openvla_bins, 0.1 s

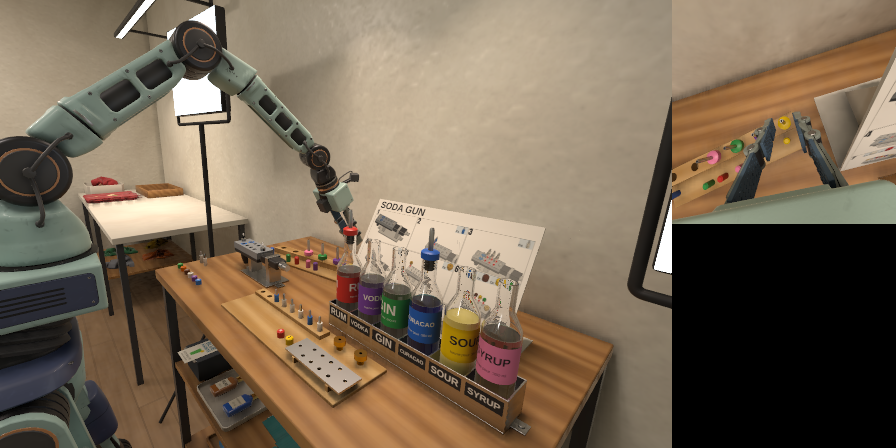R 48 37 1020, 37 77 51, 63 20 -75, 34. Base. Camera 422, 1 -97 -24

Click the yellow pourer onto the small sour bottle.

129 131 132 128 128 128 62 128 128 128
